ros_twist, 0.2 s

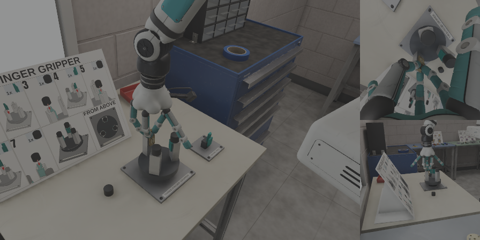R 524 258 139, -1 0 -100, -4 100 0, 9, tips 0 -11 146, 112 -36 130, 6 9 147, -10 14 146, -111 -36 131. Base. Camera 45 566 616, 61 -52 -60, -59 -80 9

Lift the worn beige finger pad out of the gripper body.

twist: {linear: {x: 0.002, y: -0.001, z: 0.091}, angular: {x: 0.00, y: 0.00, z: 0.00}}
gripper: {position: 0.000}
thumb: {thumb_x: 0.000, thumb_y: 0.000, thumb_z: 0.000}
index: {index_x: -0.005, index_y: 0.000, index_z: 0.000}
middle: {middle_x: 0.000, middle_y: 0.000, middle_z: 0.000}
ring: {ring_x: 0.000, ring_y: 0.000, ring_z: 0.000}
little: {little_x: 0.017, little_y: 0.006, little_z: 0.017}
cmd_vel: {linear: {x: 0.000, y: 0.000}, angular: {z: 0.00}}
